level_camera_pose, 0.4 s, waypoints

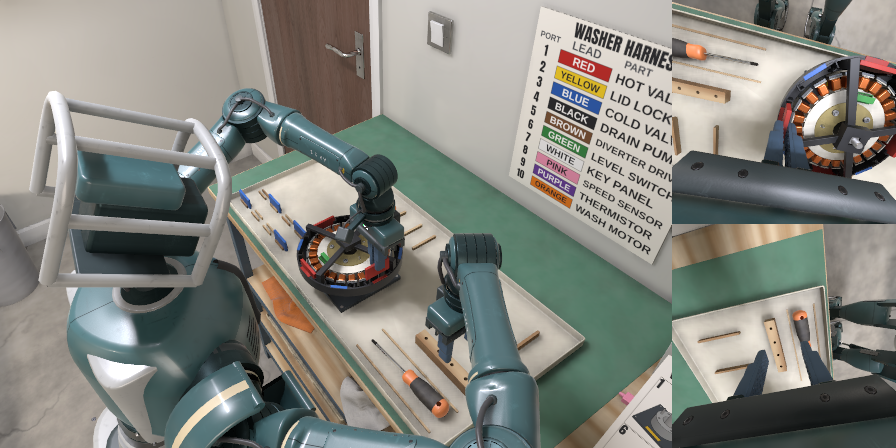R 146 721 487, -1 100 1, -83 0 -56, 46. L 28 746 704, 0 100 -1, -55 1 84, 5. Base. Camera 878, -5 67 74, 100 7 0
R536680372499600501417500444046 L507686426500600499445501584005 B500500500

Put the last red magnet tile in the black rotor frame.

L507688426500600500445500583000
